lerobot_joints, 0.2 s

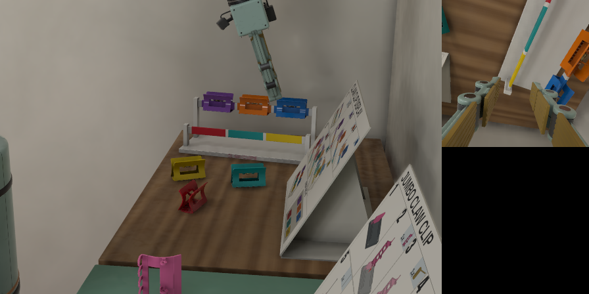R joints 34 44 94 -27 31 74, 742 -566 978, 6 -32 -95, 100 8 3, 51. Torso joints 160. Camera -1140 -656 1386, 95 11 -29, 12 -99 1
{"j1.pos": 33.5, "j2.pos": 44.3, "j3.pos": 94.4, "j4.pos": -27.1, "j5.pos": 30.9, "j6.pos": 74.2, "grip.pos": 29, "t1.pos": 159.7}

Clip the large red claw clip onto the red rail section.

{"j1.pos": 35.4, "j2.pos": 40.6, "j3.pos": 103.2, "j4.pos": -26.9, "j5.pos": 24.1, "j6.pos": 64.9, "grip.pos": 29, "t1.pos": 159.7}
